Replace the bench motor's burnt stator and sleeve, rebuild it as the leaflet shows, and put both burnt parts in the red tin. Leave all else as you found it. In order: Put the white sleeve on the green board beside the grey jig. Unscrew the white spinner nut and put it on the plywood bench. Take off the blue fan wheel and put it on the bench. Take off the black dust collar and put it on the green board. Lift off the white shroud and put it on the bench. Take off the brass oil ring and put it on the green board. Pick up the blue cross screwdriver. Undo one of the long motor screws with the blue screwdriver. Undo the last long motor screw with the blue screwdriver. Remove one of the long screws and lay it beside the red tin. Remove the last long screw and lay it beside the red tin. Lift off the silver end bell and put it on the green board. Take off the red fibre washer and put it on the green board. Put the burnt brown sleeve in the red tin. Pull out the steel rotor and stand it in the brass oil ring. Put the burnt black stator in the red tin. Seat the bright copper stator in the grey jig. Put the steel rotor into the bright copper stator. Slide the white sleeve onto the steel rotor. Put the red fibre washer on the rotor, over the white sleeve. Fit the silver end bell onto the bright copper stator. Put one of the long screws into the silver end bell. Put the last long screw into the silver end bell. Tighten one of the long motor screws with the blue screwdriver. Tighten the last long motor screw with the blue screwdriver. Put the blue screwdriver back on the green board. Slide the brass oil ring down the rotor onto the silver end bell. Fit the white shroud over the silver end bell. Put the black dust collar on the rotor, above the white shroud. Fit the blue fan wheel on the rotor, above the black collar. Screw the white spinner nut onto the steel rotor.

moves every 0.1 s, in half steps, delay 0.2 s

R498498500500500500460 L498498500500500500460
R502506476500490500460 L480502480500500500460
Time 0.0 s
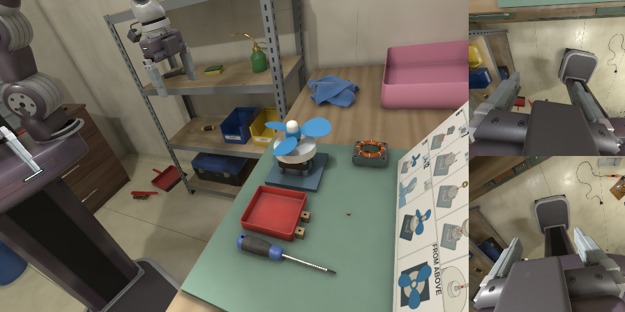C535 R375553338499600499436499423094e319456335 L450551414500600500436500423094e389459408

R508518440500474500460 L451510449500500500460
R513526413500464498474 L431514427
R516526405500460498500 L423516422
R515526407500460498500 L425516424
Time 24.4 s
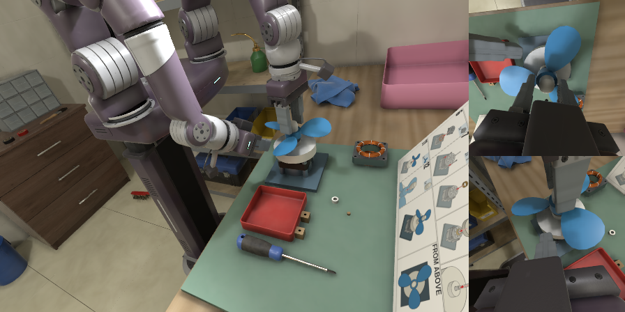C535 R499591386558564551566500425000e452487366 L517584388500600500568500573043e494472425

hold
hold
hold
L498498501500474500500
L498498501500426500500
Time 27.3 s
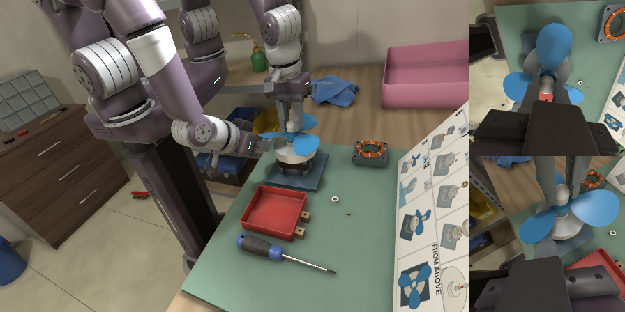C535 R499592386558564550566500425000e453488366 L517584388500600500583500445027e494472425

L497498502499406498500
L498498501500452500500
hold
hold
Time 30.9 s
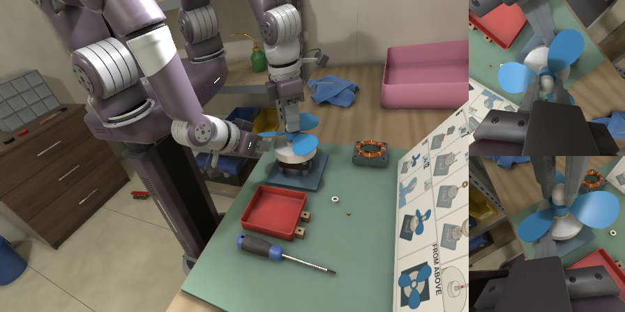C535 R499592386558564550566500425000e453488366 L517584388500600500490500600027e494472426

L498498501500424500500
L498498501500390500500
L499498503500380500500
L499498503500380500500
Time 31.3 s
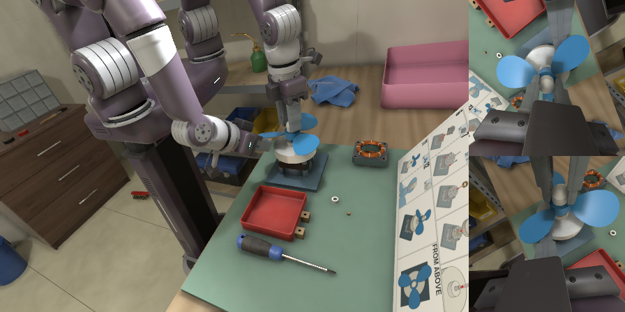C535 R499592386558564550566500425000e453488366 L517584388500600500456500590027e494472425

L499498503500378500500
L499498503500380500500
L499498503500378500500
L499498503500378500500
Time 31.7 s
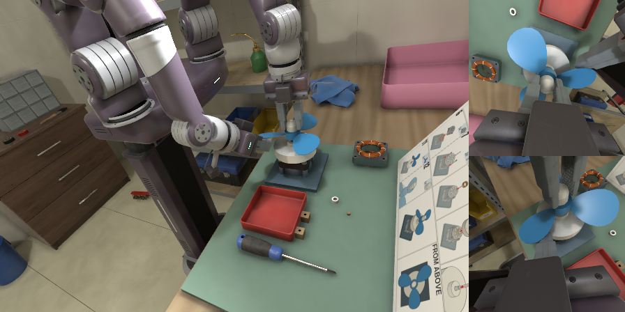C535 R499592386558564550566500425000e453488366 L517584388500600500403500523027e494472426

L499498503500378500500
L498498504500378500500
L497498502500378500500
L497498502500378500500
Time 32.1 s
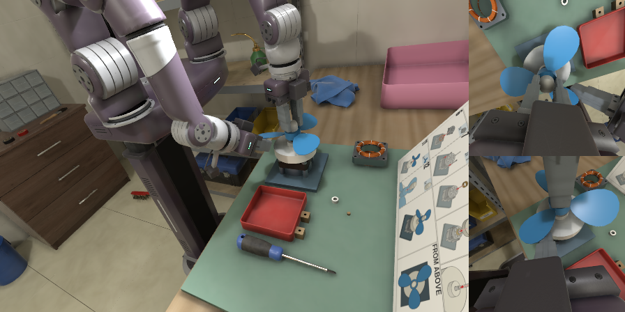C535 R499592386558564550566500425000e453488366 L517584388500600500421500439027e494472426

L497498502501378502500
L498498504501378502500
L498498504500378500500
L497498502500378500500
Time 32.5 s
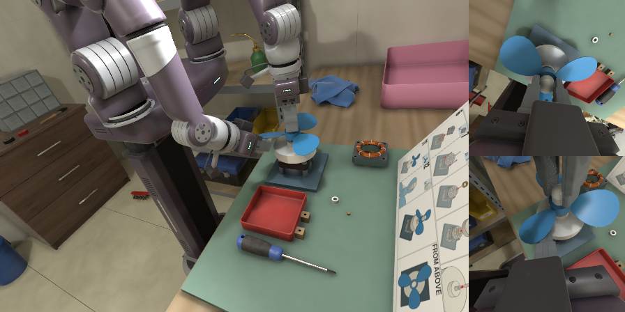C535 R499592386558564550566500425000e453488366 L517584388500600500498500400027e493472426

L498498501500378500500
L498498501500378500500
L498498501500378500500
L498498504500378500500
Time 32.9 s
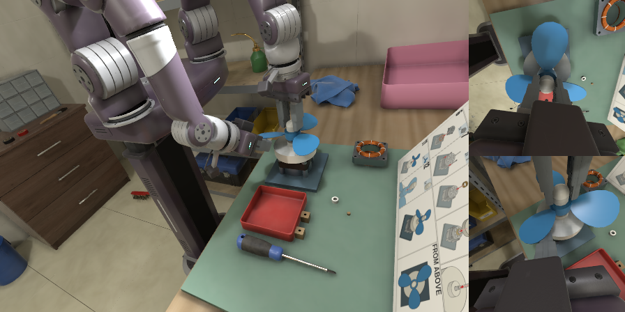C535 R499592386558564550566500425000e453488366 L517584388500600500576500435027e493472426

L498498504500378500500
L498498501500404500500
L498498501500452500500
hold
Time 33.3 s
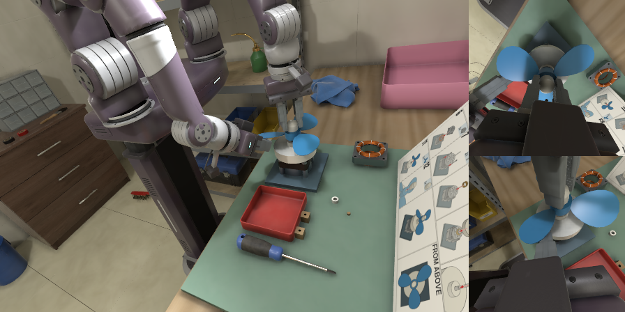C535 R499592386558564550566500425000e453488366 L517584388501600500599499517027e493472426

hold
L499498503498500501510
hold
hold
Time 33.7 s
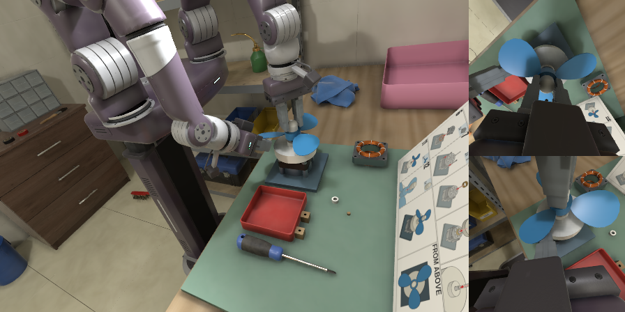C535 R499592386558564550566500425000e453488366 L517584388501600500596499529027e493472426

L498498501
L498498501500508500500
L498498501500550500500
L499498503500596500500
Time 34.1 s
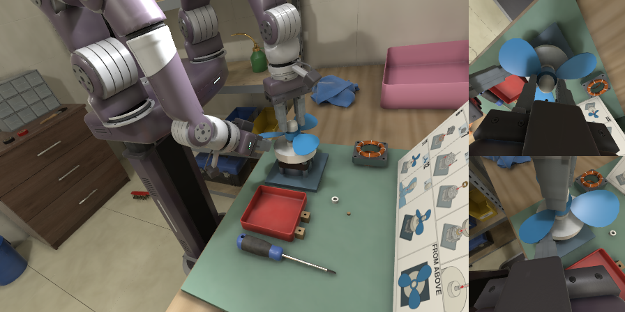C535 R499592386558564550566500425000e453488366 L517583388500600500596500527037e493472426

L499498503500616500500
L499498503500620500500
L498498501500622500500
L498498501500622500500
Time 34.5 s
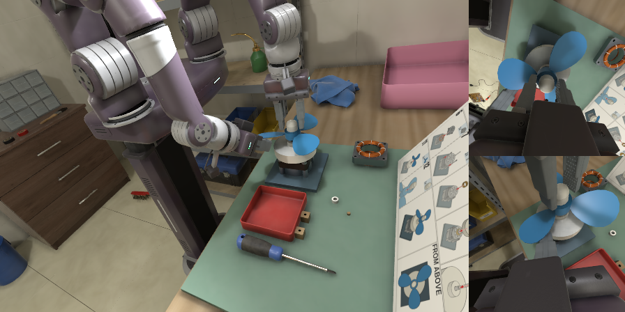C535 R499592386558564550566500425000e453488366 L517583388500600500588500452037e493472426

L499500503500622500500
L499500503500622500500
L499498503500622500500
L497498502500622500500
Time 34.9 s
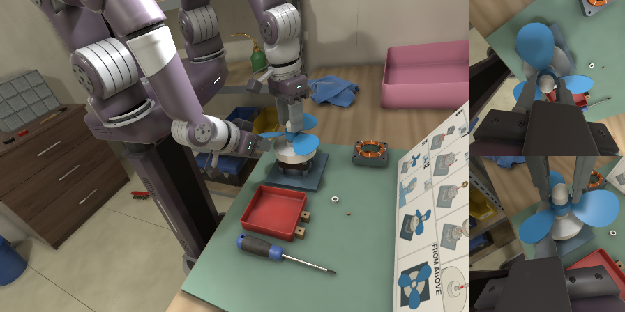C535 R499592386558564550566500425000e453488366 L517584388500600500518500402037e493472426

L497498502500622500500
L499498503500622500500
L499498503500622500500
L499498503500620500500
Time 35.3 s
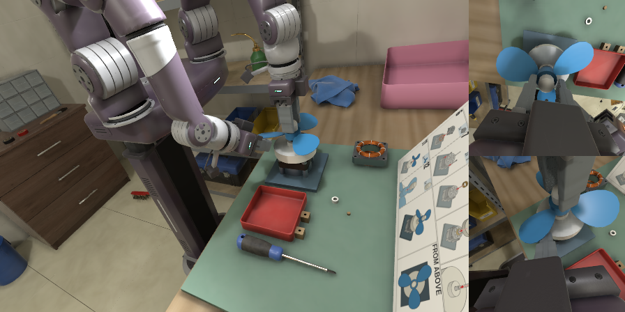C535 R499592386558564550566500425000e453488366 L517583388500600500434500425037e493472426

L498498501500620500500
L498498501500622500500
L499500503500622500500
L499498503500622500500
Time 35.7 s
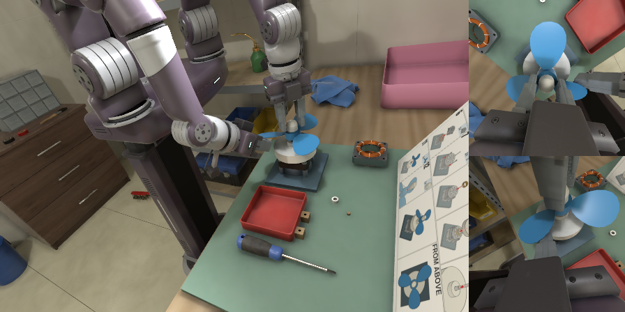C535 R499592386558564550566500425000e453488366 L517583388500600500400500492037e493472426

L499498503500622500500
L498498501500622500500
L499500503499622498500
L499498503499614498463
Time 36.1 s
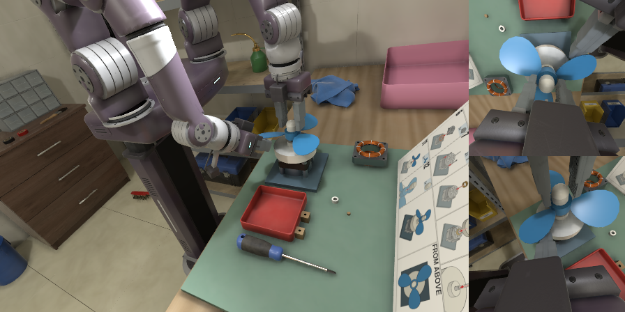C535 R499592386558564550566500425000e453488366 L517583388499600500431499572037e494472426

L499498503500572500500
L498498501500528500500
hold
L498498504500492500500
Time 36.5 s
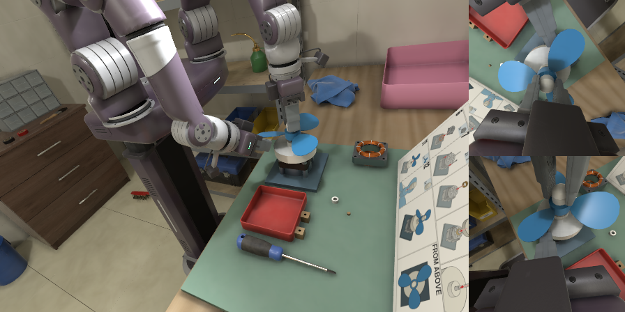C535 R499592386558564550566500425000e453488366 L517584388500600500490500599027e493472426

L499498503500450500500
L499498503500404500500
L498498501500382500500
L498498501500378500500
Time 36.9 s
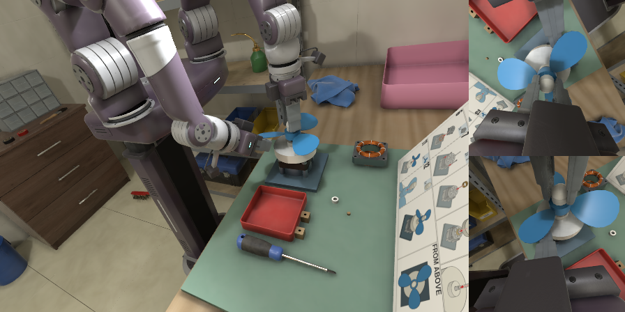C535 R499592386558564550566500425000e453488366 L517584388500600500467500594027e493472426

L498498501500380500500
L498498501500378500500
L498498501500378500500
L499498503500380500500
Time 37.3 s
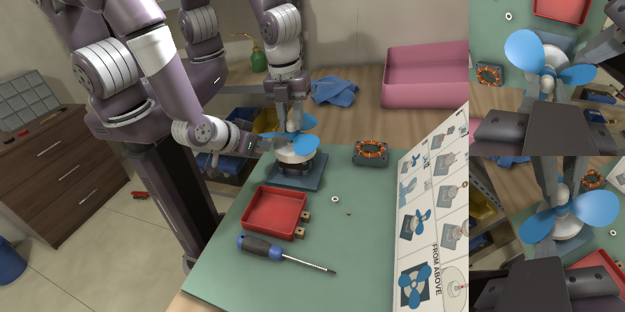C535 R499592386558564550566500425000e453488366 L517583388500600500406500534027e493472426

L499498503500378500500
L499498503499378498500
L498498501499378498500
L498498501500378500500
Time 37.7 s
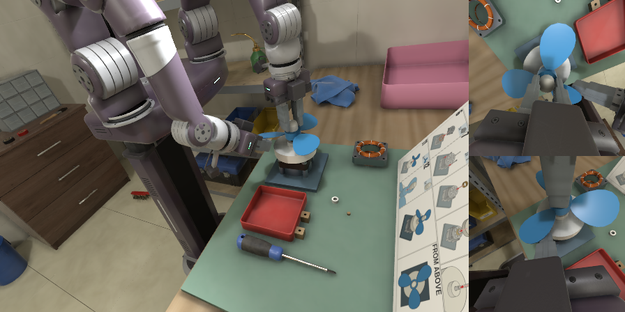C535 R499592386558564550566500425000e453488366 L517583388500600500414500448027e494472426

L499498503500378500500
L498498504500378500500
L498498504500378500500
L498498504500378500500
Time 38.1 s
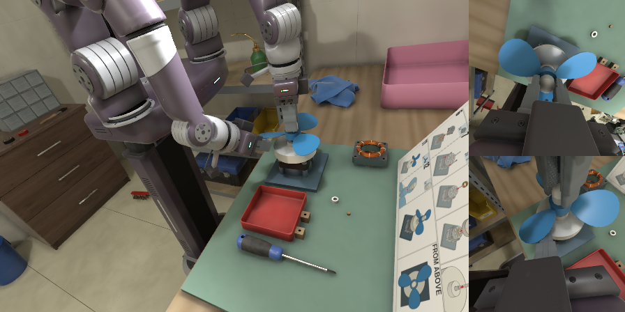C535 R499592386558564550566500425000e453488366 L517583388500600500487500401027e493472426

L499498503500378500500
L498498501500378500500
L498498501500378500500
L497498502500378500500
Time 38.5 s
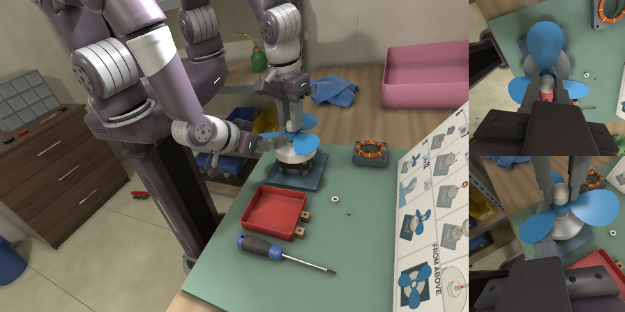C535 R499592386558564550566500425000e453488366 L517583388500600500577500436027e493472426

L498498504500380500500
L498498504500388500500
L498498501500428500500
L498498501500472500500
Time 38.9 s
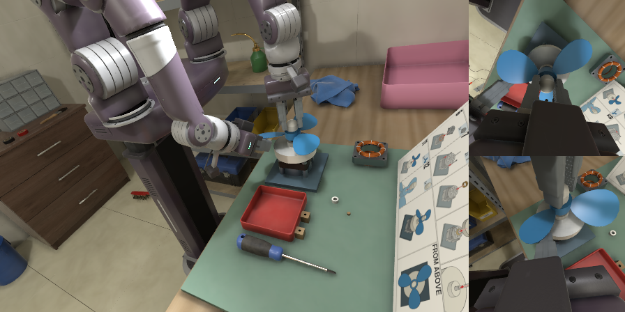C535 R499592386558564550566500425000e453488366 L517583388500600500599500517027e493472426

hold
hold
L499498503500500500510
hold
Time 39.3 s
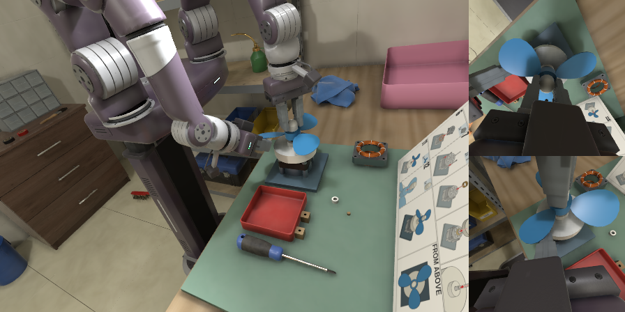C535 R499592386558564550566500425000e453488366 L517583388500600500596500529027e493472426

hold
hold
L498498501500508500500
L498498501500550500500
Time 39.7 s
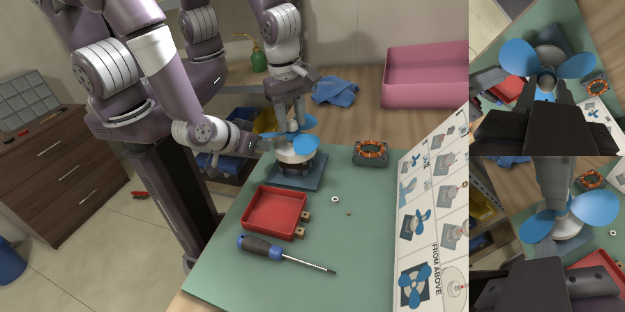C535 R499592386558564550566500425000e453488366 L517583388500600500596500529037e493472426

L498498501500594500500
L499498503500614500500
L499498503500620500500
L499500503500618500500
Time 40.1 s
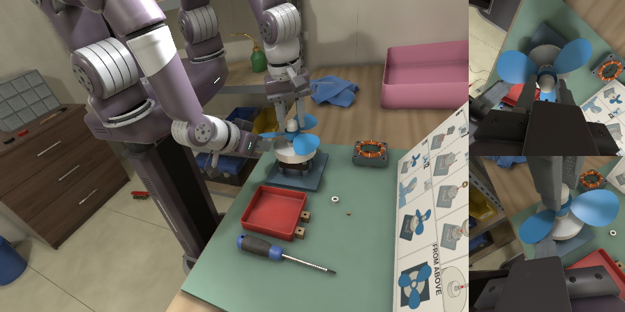C535 R499592386558564550566500425000e453488366 L517583388500600500599500484037e493472426

L498500501500618500500
L499498503501620502500
L498498504501618502500
L499498503498620501500
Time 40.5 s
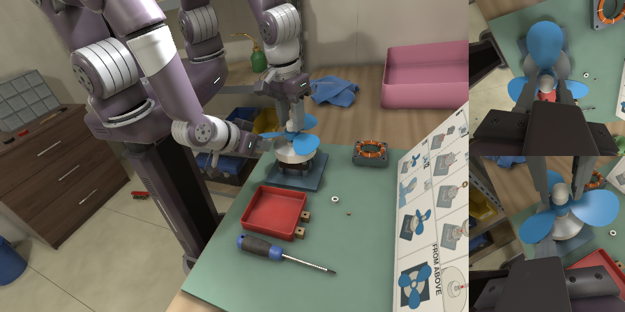C535 R499592386558564550566500425000e453488366 L517583388501600500552500415037e493472426

L498498501498618501500
L498498501500618500500
L498498501500620500500
L499498503500620500500
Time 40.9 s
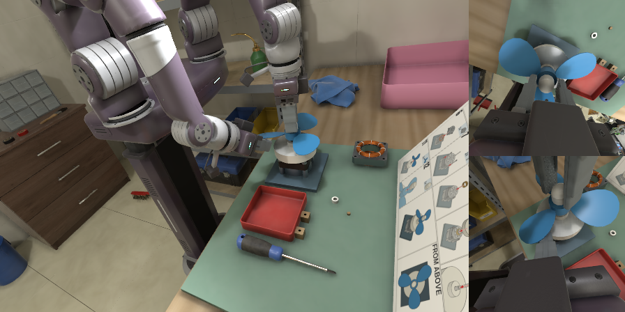C535 R499592386558564550566500425000e453488366 L517583388500600500468500405037e493472426

L499498503500620500500
L499498503500618500500
L498498501500620500500
L498500501500620500500
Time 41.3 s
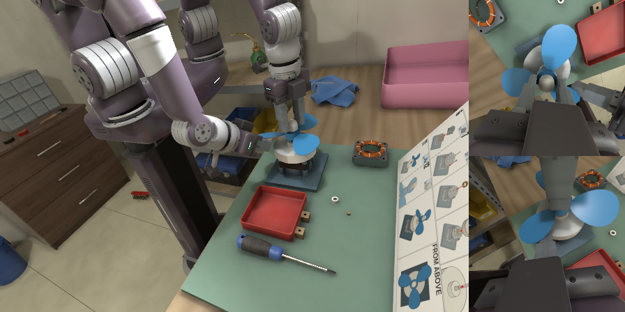C535 R499592386558564550566500425000e453488366 L517583388500600500407500464037e493472426

L499500503500618500500
L499498503500618500500
L499498503500618500500
L498498501497618499500
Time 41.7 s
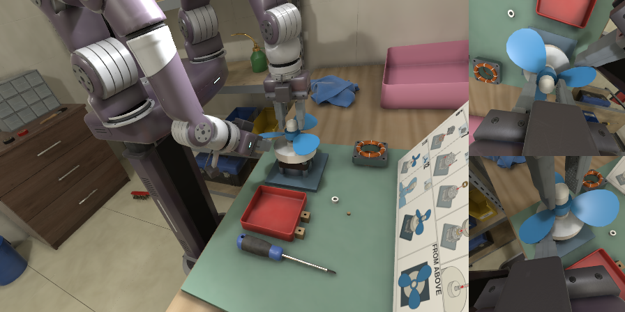C535 R499592386558564550566500425000e453488366 L517583388500600501418499558037e493472426

L498498504498612501500
L499498503500572500500
hold
L498498501499504498500
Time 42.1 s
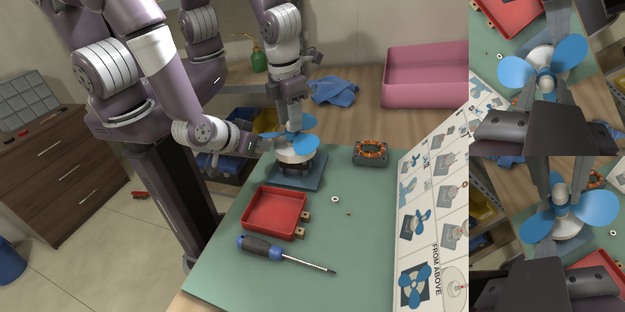C535 R499592386558564550566500425000e453488366 L517583388499600500474500597037e493472426

hold
hold
L499498503500500500463
hold
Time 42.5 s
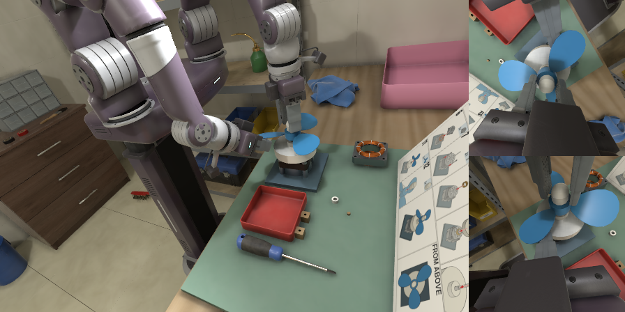C535 R499592386558564550566500425000e453488366 L517583388500600500479500598037e493472426

hold
hold
L499498503500492500500
L499498503500450500500
L498498501500408500500
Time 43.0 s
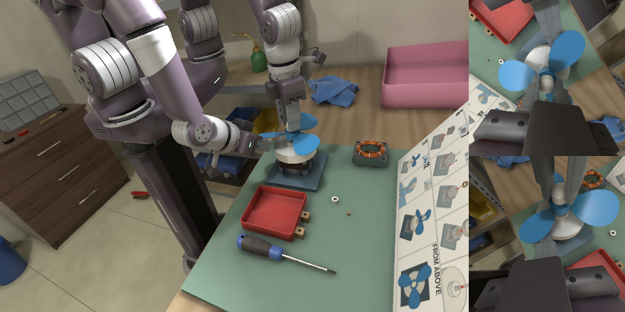C535 R499592386558564550566500425000e453488366 L517583388500600500479500598027e493472426

L498498501500386500500
L498498501500380500500
L499498503500380500500
L499498503500380500500
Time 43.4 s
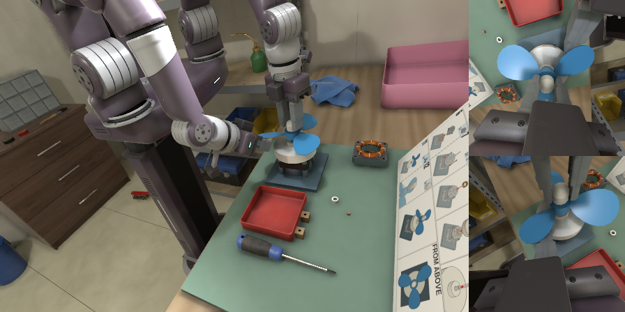C535 R499592386558564550566500425000e453488366 L517583388500600500431500572027e493472426

L498498504500380500500
L497498502500382500500
L497498502500382500500
L497498502500382500500
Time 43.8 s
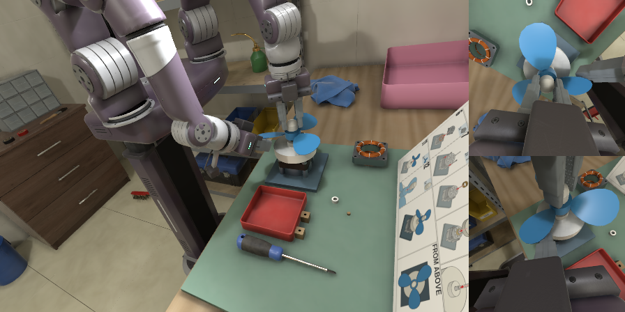C535 R499592386558564550566500425000e453488366 L517583388500600500400500493027e493472426

L498498504500380500500
L498498504500382500500
L498498504500380500500
L497498502500380500500
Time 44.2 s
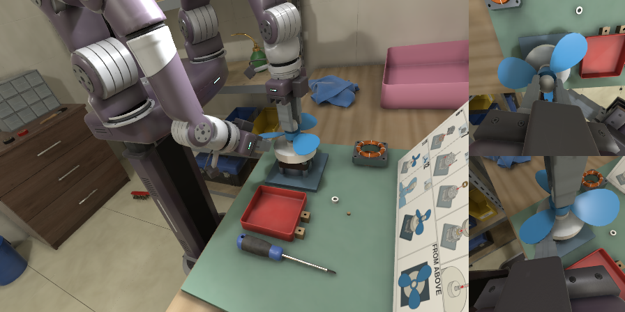C535 R499592386558564550566500425000e453488366 L517583388500600500441500419027e493472426

L497498502500380500500
L497498502500382500500
L498498501500382500500
L498498501500380500500
